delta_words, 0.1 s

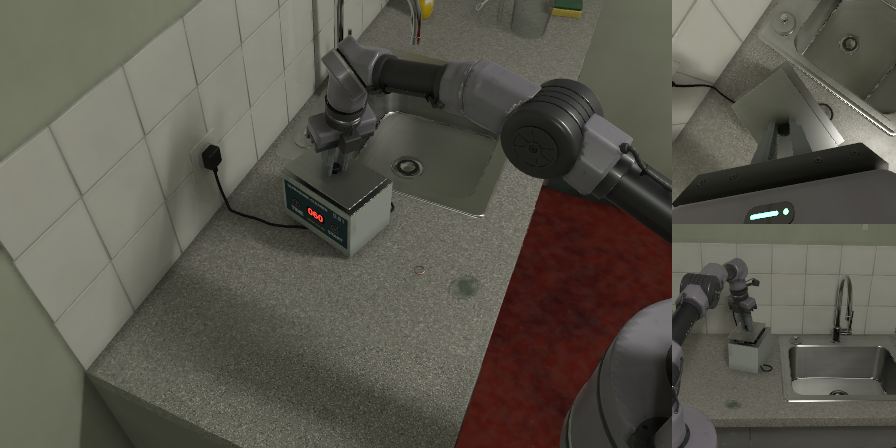R -8 772 844, -11 97 22, 91 0 42, 20. Camera 939, -1 74 67, 100 1 0

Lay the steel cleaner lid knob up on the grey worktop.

R left 6 up 14 near 45 tipaway 0 close 20
